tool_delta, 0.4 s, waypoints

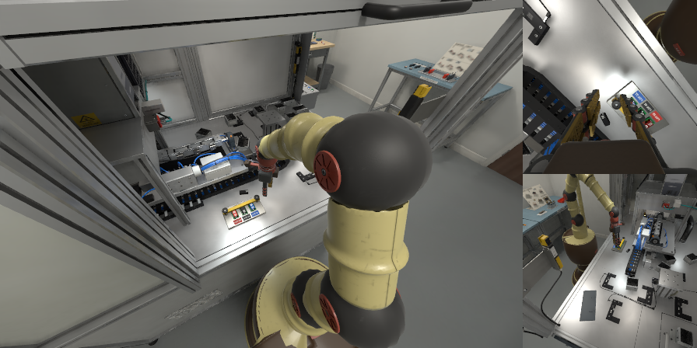R 25 666 489, 1 99 11, -23 11 -97, 42. Base. Camera 800, 0 75 66, 100 0 0

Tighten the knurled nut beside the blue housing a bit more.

R584481464524497500541 B501500500
